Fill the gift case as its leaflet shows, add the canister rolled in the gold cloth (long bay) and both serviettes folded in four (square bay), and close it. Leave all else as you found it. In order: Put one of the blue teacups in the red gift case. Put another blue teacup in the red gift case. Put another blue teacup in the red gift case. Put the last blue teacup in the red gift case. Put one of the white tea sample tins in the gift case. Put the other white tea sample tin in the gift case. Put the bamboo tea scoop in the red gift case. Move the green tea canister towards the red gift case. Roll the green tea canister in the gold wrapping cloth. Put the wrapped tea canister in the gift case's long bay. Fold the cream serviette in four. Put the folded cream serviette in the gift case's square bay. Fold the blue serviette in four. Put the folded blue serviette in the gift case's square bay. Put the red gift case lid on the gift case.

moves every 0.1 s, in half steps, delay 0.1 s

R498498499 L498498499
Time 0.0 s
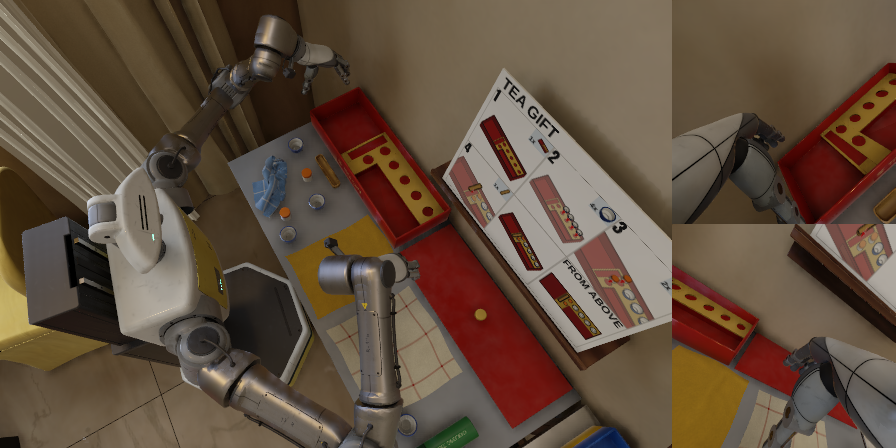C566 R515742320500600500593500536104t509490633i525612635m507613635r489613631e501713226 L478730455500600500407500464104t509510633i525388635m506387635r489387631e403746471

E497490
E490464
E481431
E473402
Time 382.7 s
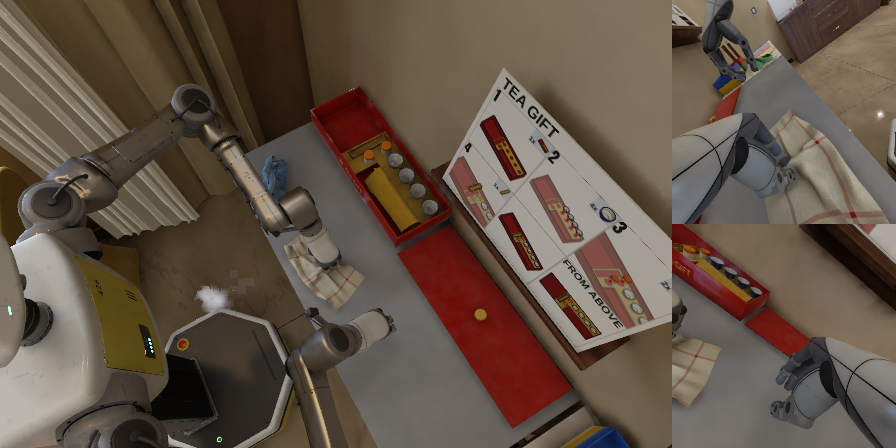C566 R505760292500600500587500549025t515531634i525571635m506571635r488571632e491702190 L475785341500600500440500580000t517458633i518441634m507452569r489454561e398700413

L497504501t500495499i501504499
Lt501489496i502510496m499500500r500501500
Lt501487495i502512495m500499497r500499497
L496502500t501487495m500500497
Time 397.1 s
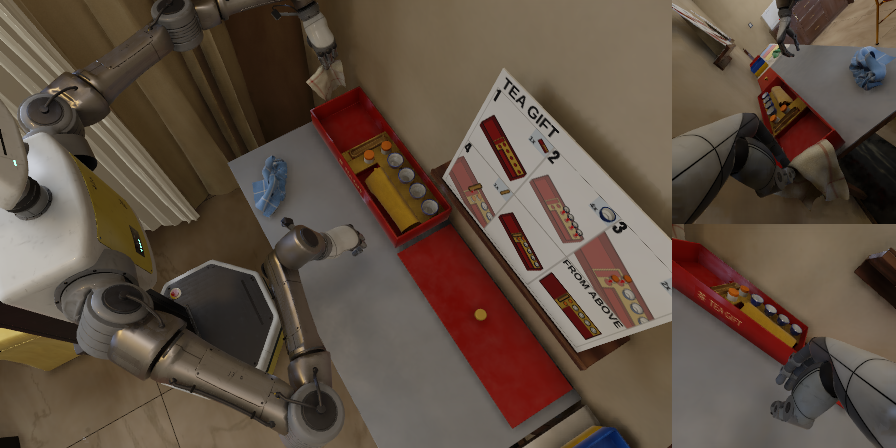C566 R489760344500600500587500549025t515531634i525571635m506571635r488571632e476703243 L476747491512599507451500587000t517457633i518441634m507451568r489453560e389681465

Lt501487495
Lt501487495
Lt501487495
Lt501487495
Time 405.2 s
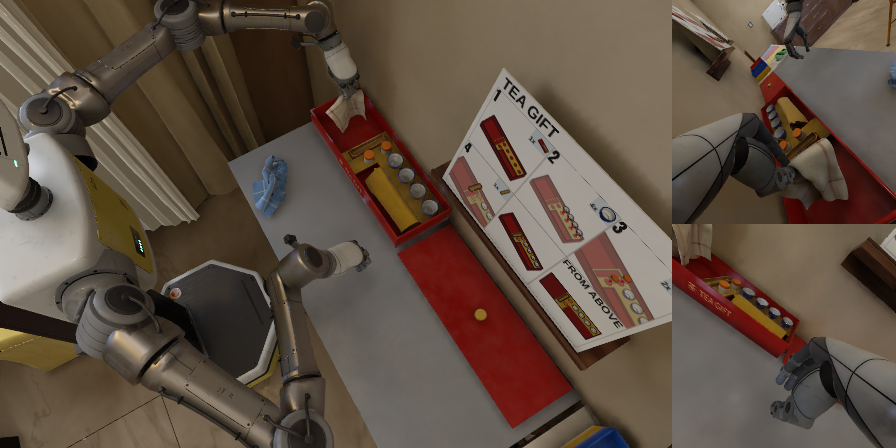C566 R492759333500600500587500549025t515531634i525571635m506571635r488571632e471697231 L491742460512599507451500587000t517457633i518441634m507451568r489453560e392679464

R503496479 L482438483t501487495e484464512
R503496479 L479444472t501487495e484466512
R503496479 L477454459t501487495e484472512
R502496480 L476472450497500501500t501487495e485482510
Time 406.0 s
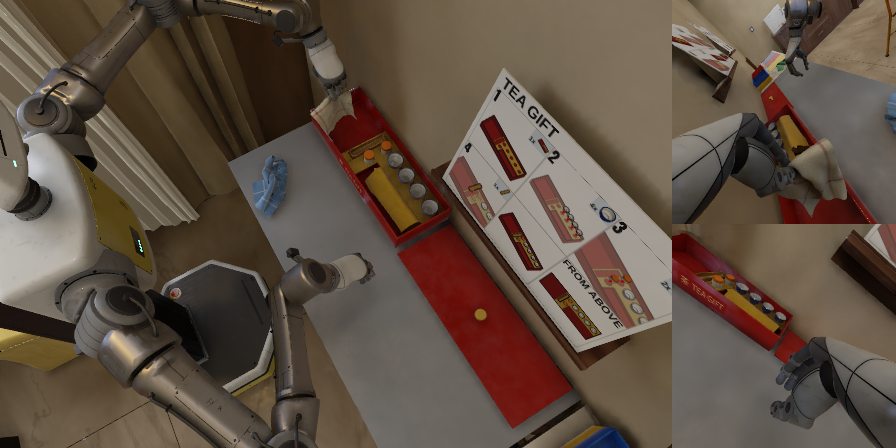C566 R494758324500600500587500549025t515531634i525571635m506571635r488571632e467690223 L482728442510599506451500587000t517457633i518441634m507451568r489453560e381666470

R503496479 L474504440496500503500t501487495
R503496479 L474506440t501487495
R502496480 L474506440498500503500t501487495
R502496480 L473506439t501487495
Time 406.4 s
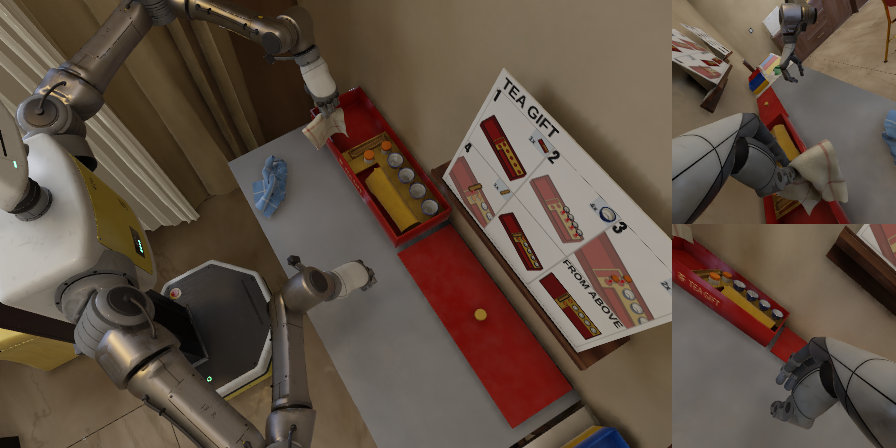C566 R494757320500600500587500549025t515531634i525571635m506571635r488571632e465688220 L477729430509600505451500587000t517457633i518441634m507451568r489453560e379665471

R502496480 L473504439497500501500t501487495e504490497
R503496479 L474504440496500503500t501487495
R503496479 L474504440t501487495
R502496480 L474506440t501487495
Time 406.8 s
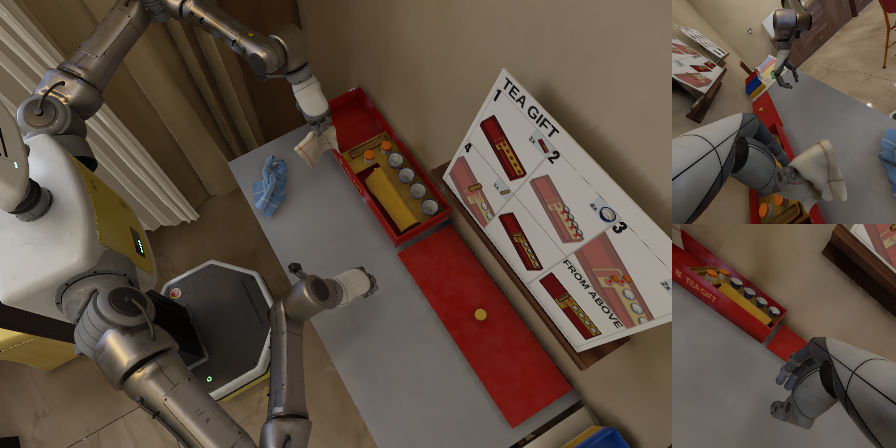C566 R495757315500600500587500549025t515531634i525571635m506571635r488571632e462684216 L472731417506600504451500587000t517457633i518441634m507451568r489453560e379663471

R502494480 L472508440498502503500t501487495
R502494480 L473514441t501487495
R502496480 L474522444496500503500t501487495
R502496480e496480495 L474532449495500504500t501487495
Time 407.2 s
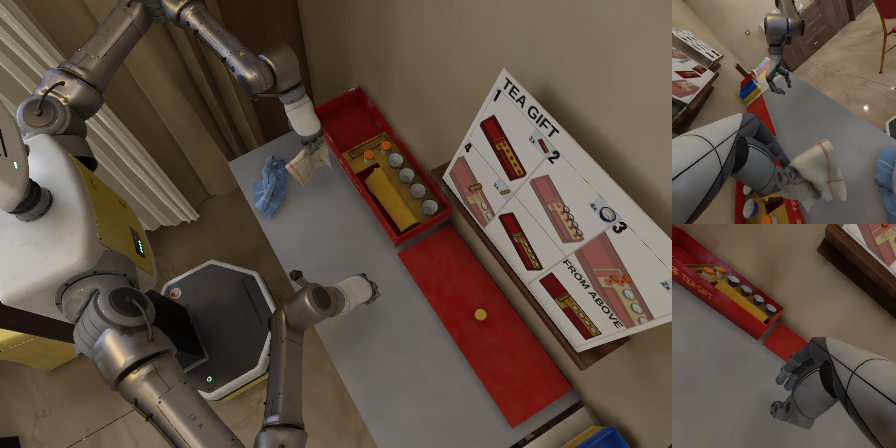C566 R496756311500600500587500549025t515531634i525571635m506571635r488571632e460681213 L467733404505600503451500587000t517457633i518441634m507451568r489453560e381663470

R504496481 L474540456495500504500t501487495
R504494481 L476544461497500505500t501487495
R501496482 L479542468498500503500t501487495
R501496487 L484532475497500501500t501487495
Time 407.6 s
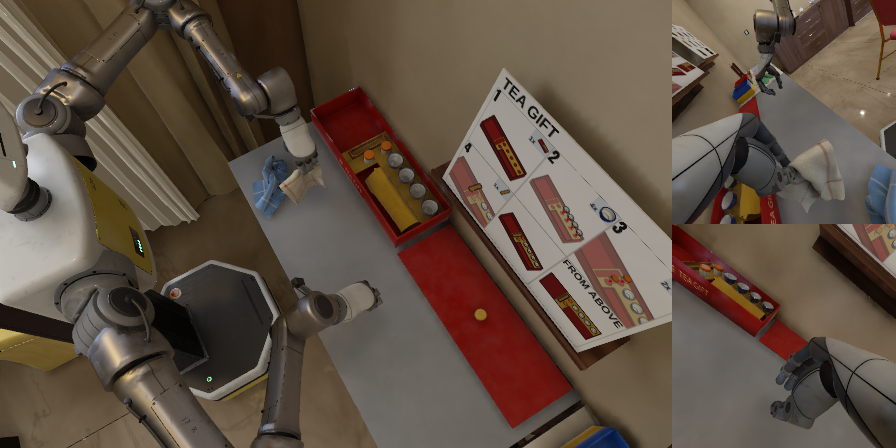C566 R497756306500600500587500549025t515531634i525571635m506571635r488571632e458676211 L462742395500600501451500587000t517457633i518441634m507451568r489453560e384667469

R498498492 L488520484497500501500t501487495
Lt501487495
L496500500t501487495
Lt501487495
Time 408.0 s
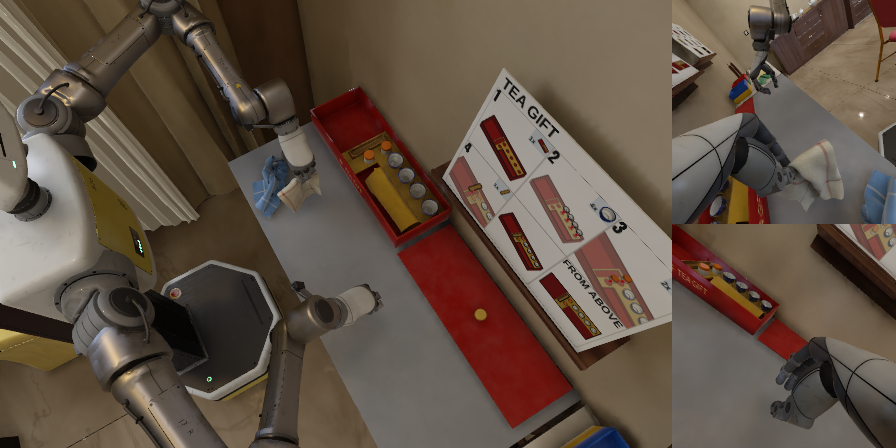C566 R498755305500600500587500549025t515531634i525571635m506571635r488571632e456675210 L460746392500600499451500587000t517457633i518441634m507451568r489453560e385670468

Lt501487495
Lt501487495
Lt501487495
R497496501 L498500503t501487495
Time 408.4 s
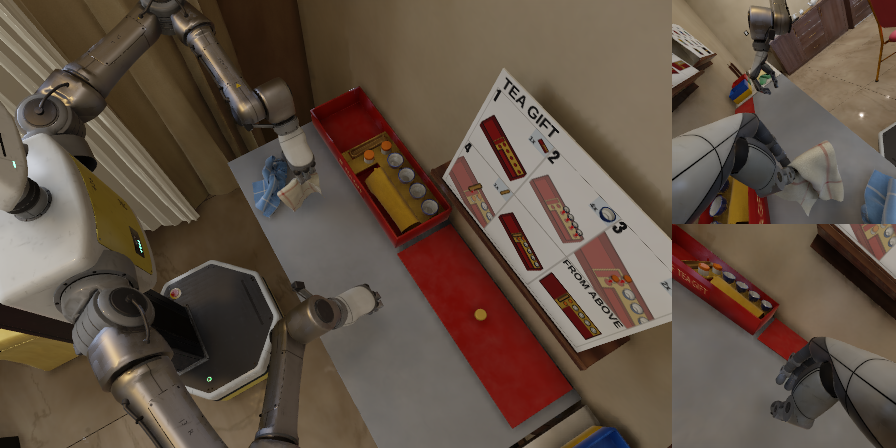C566 R498756305500600500587500549025t515531634i525571635m506571635r488571632e456675210 L460746392500600499451501587000t517457633i518441634m507451568r489453560e385670468

Lt501487495
Lt501487495
Lt501487495
R497498501 Lt501487495
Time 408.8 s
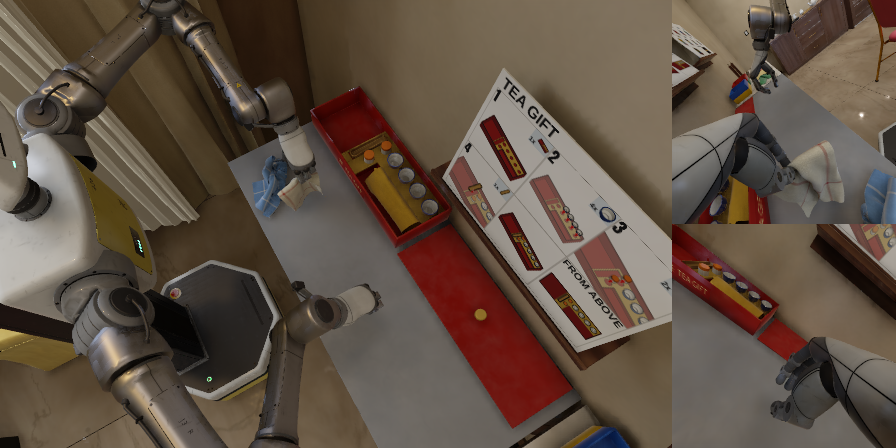C566 R498755305500600500587500549025t515531634i525571635m506571635r488571632e456675210 L460746392500600499451501587000t517457633i518441634m507451568r489453560e385670468

Lt501487495
Lt501487495e507494495
L500504496t501487495
L503512490t501487495
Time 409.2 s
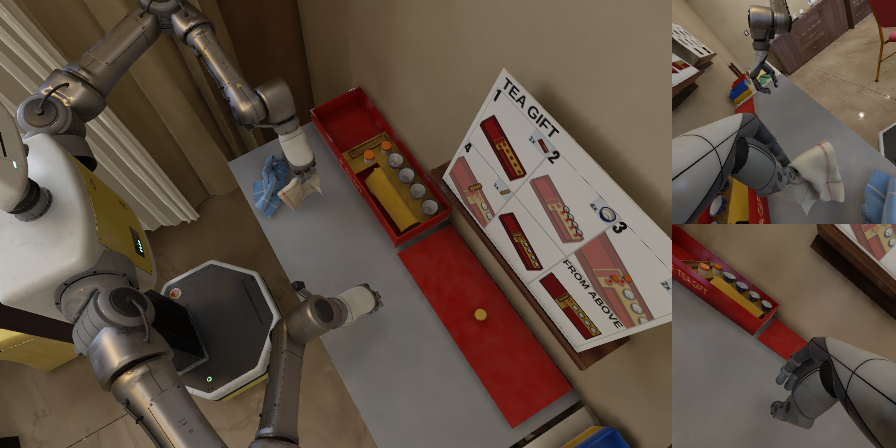C566 R498755305500600500587500549025t515531634i525571635m506571635r488571632e456675210 L461746392500600499451501587000t517457633i518441634m507451568r489453560e385670468

L506518485t501487495
L506522481t501487495
L506524481503500499500t501487495
L506526481t501487495
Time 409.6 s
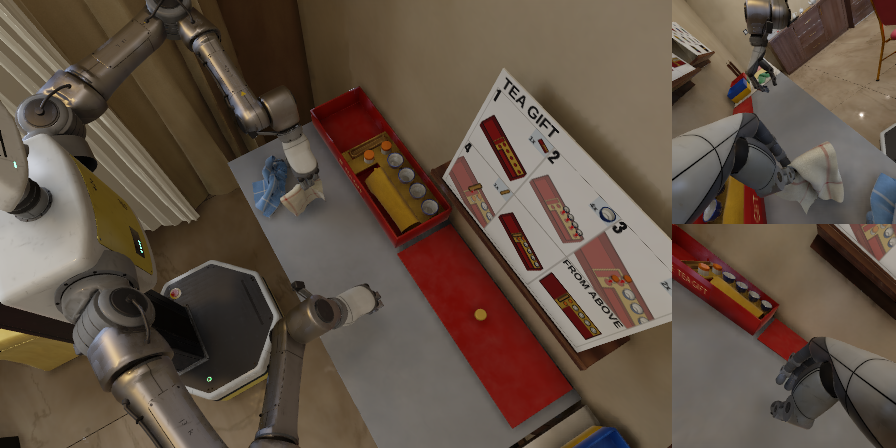C566 R498755305500600500587500549025t515531634i525571635m506571635r488571632e456675210 L462751388500600500451500587000t517457633i518441634m507451568r489453560e388672466

L509524480t501487495
L509524480t501487495
L507522479t501487495
L508522477t501487495
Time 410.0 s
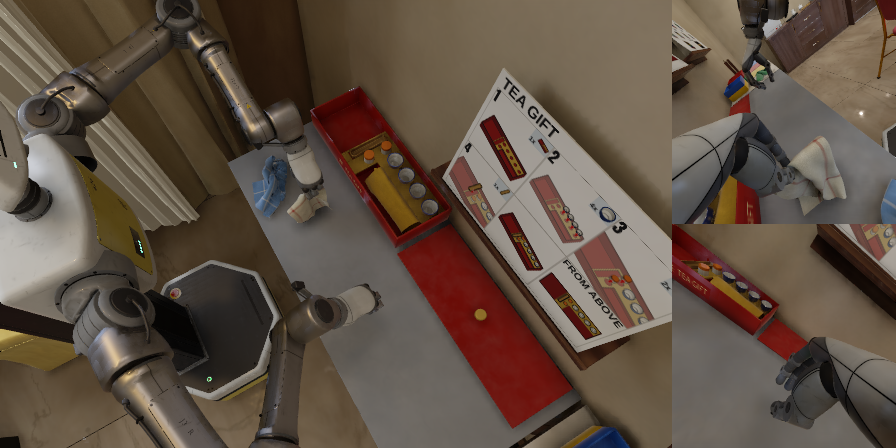C566 R498755305500600500587500549025t515531634i525571635m506571635r488571632e456675210 L465757384500600501451499587000t517457633i518441634m507451568r489453560e393677463

L510522478t501487495
L510522478t501487495
L510522478t501487495
L510522478t501487495
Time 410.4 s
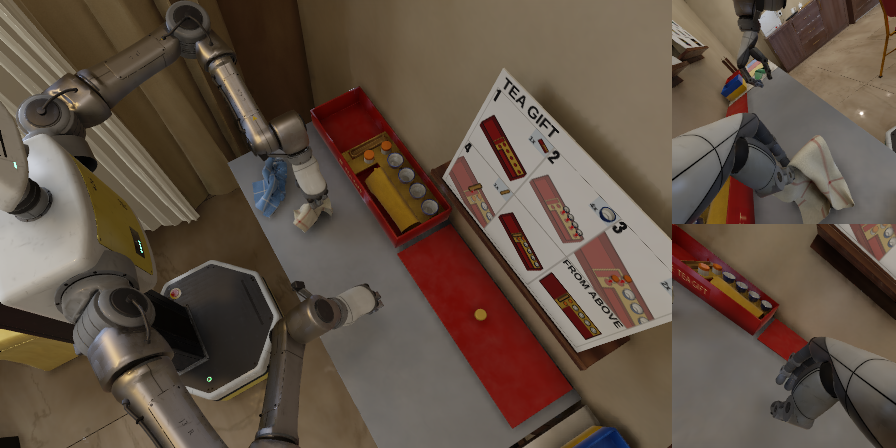C566 R498755305500600500587500549025t515531634i525571635m506571635r488571632e456675210 L468762379500600501451499587000t517457633i518441634m507451568r489453560e397681460

L510522478t501487495
L510520478t501487495
L508520477t501487495
L509522480t501487495
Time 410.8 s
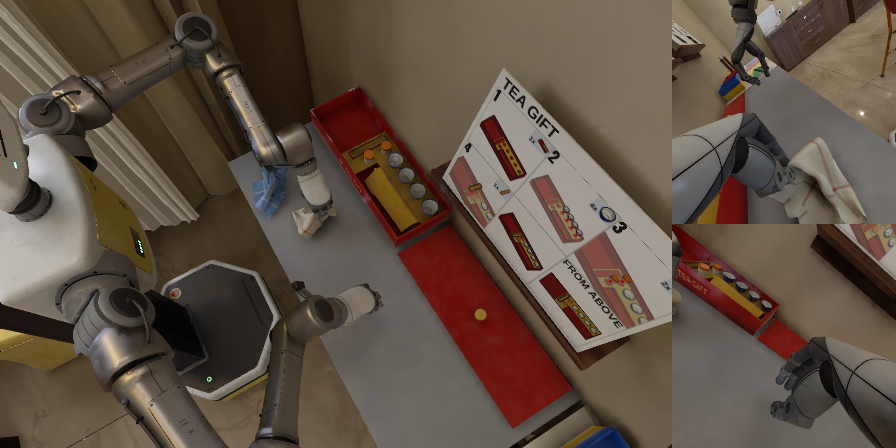C566 R498755305500600500587500549025t515531634i525571635m506571635r488571632e456675210 L470767374499600501451499587000t517457633i518441634m507451568r489453560e401686456

L510522478t501487495
L510522478t501487495
L508522477t501487495e518516476
L510520478t501487495
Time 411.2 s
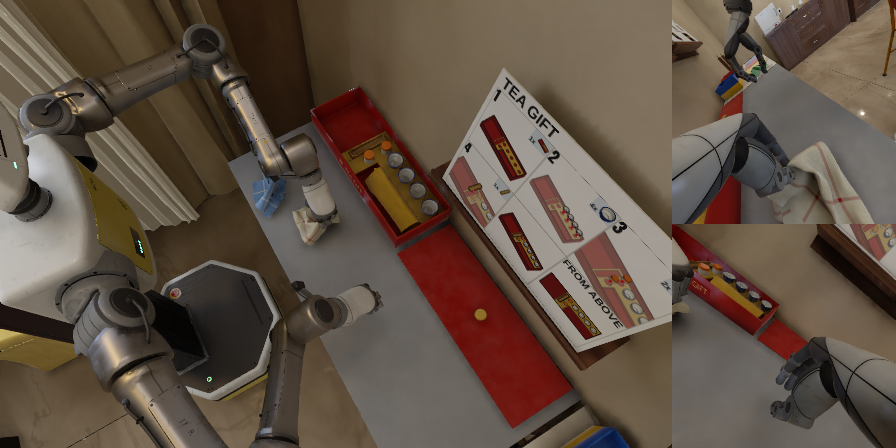C566 R498755305500600500587500549025t515531634i525571635m506571635r488571632e456675210 L473772369499600501451499587000t517457633i518441634m507451568r489453560e404691451

L510520478t501487495
L510522478t501487495
L510520478t501487495
L511518476t501487495
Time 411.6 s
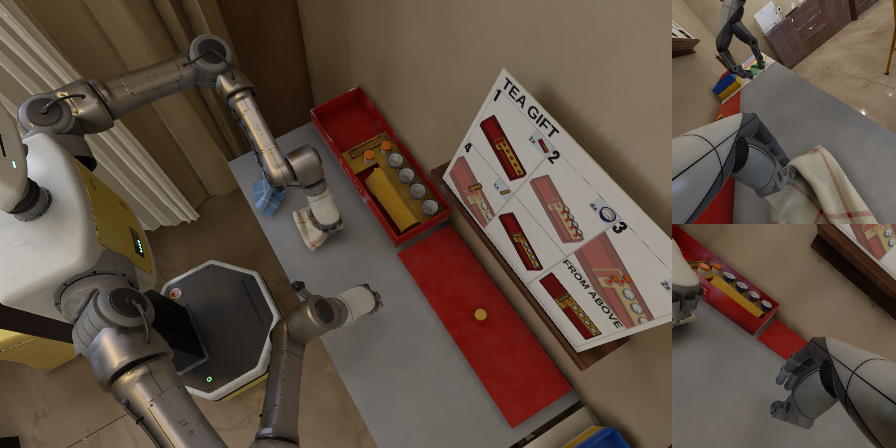C566 R498755305500600500587500549025t515531634i525571635m506571635r488571632e456675210 L476778364499600501451499587000t517457633i518441634m507451568r489453560e408695445

L511518476t501487495
L511516476t501487495
L508512482t501487495
L504506489t501487495
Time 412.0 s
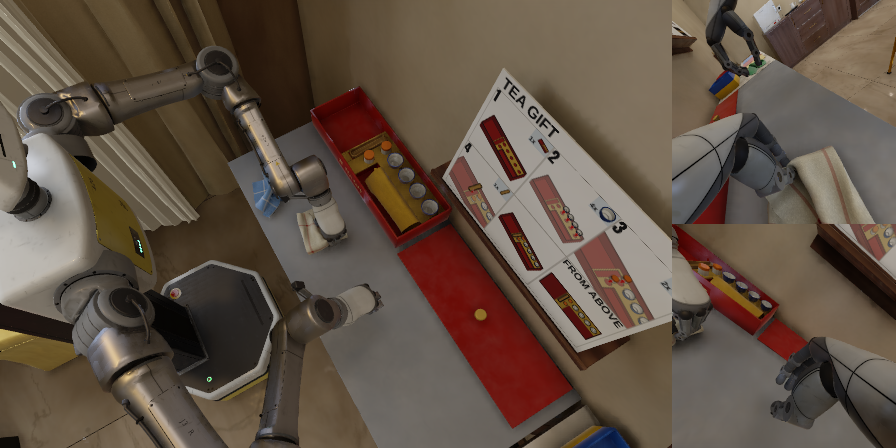C566 R498755305500600500587500549025t515531634i525571635m506571635r488571632e456675210 L479781359499600501451499587000t517457633i518441634m507451568r489453560e411698441

L499502493t501487495
Lt501487495
L497498501t501487495
Lt501487495
Lt501487495
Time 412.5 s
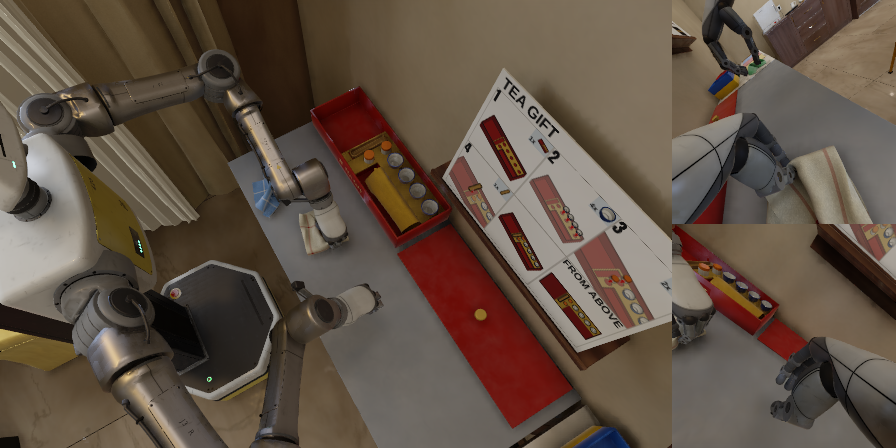C566 R498755305500600500587500549025t515531634i525571635m506571635r488571632e456675210 L479782358500600501451499587000t517457633i518441634m507451568r489453560e411699439

Rt499494501i500508502m500494496r500498499 Lt501487495
Rt496481502i497523503m499481481r500484489 Lt501487495
Rt495469501i496533501m499479464r500472468 Lt501487495
Rt495467498i495531497m501484456r500477453 Lt501487495
Rt497478497i494518496m501495467r501489458 Lt501487495
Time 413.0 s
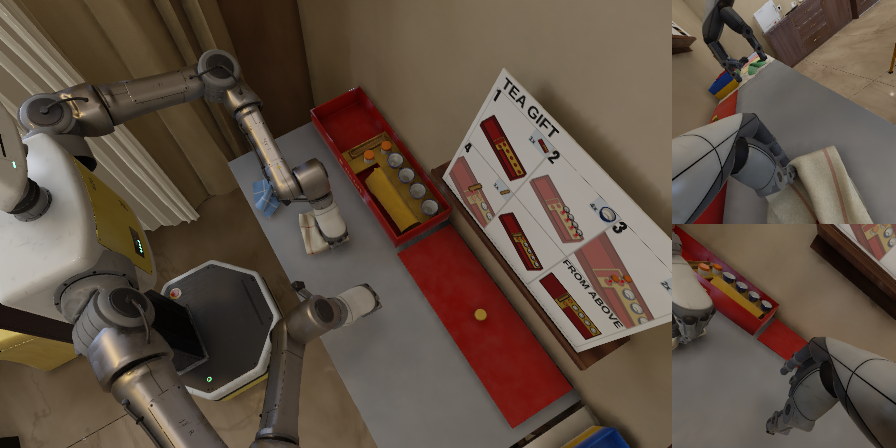C566 R498755305500600500587500549053t511506636i521600638m505550606r488547608e456675210 L479782358500600501451499587000t517457633i518441634m507451568r489453560e411699439

Rm501500484 Lt501487495
Rm500500494r501500491 Lt501487495
Rr500501495 Lt501487495
Rt500499500r500501496 Lt501488496
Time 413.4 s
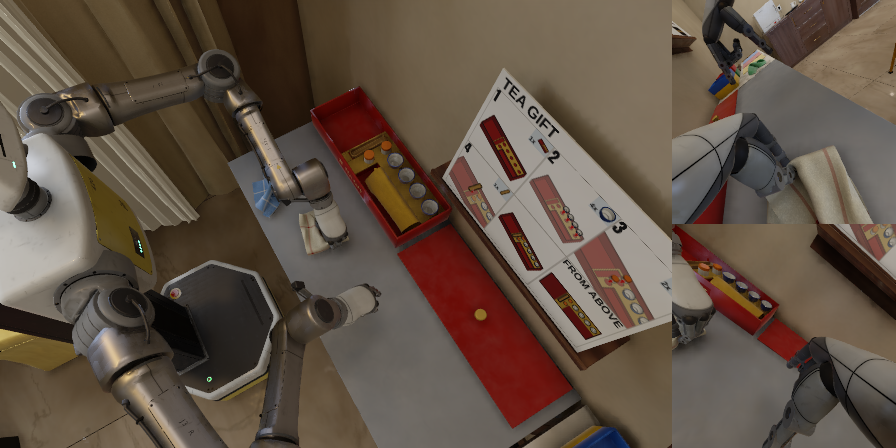C566 R498755305500600500587500549073t509491633i516612634m506547581r489542575e456675210 L479782358500600501451499587000t517457633i518441634m507451568r489453560e411699439

Lt500495498i501505498m500501503r500501503
Lt499506501i499494501m500503506r500503507
Lt498512501i498488501m500501510r500501508
Lt498514502i498487502r500501506
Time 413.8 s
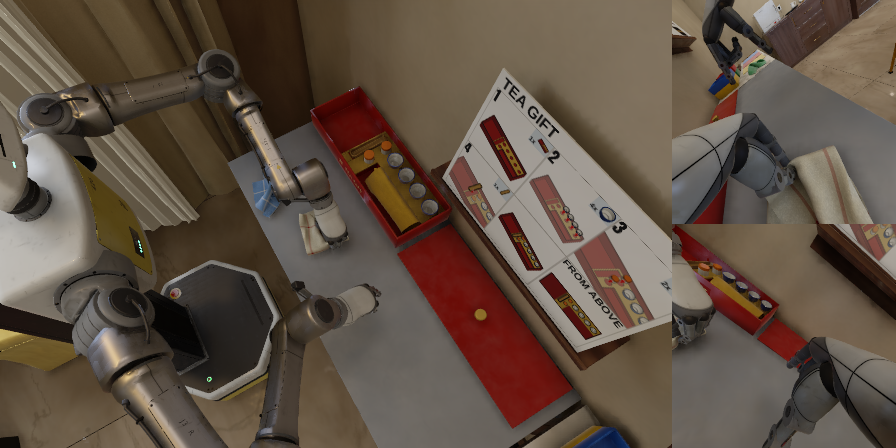C566 R498755305500600500587500549074t509490633i516612634m506547581r489543572e456675210 L479782358500600501451499587000t517459633i518439634m507453572r489456565e411699439

Lt499508501i499492501m500500505r500501505
Li500498500m499500502
Lm499500502
hold
Lm500500501
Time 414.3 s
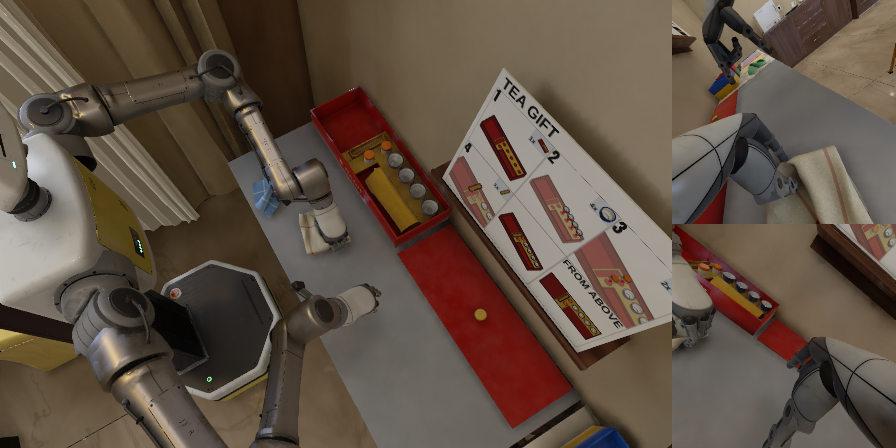C566 R498755305500600500587500549074t509490633i516612634m506547581r489543572e456675210 L479782358500600501451499587013t515470635i517429635m506453580r489457572e411699439

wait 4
L496484503
L496470507498502499500
L495458518498508499500
L493458533500512500500
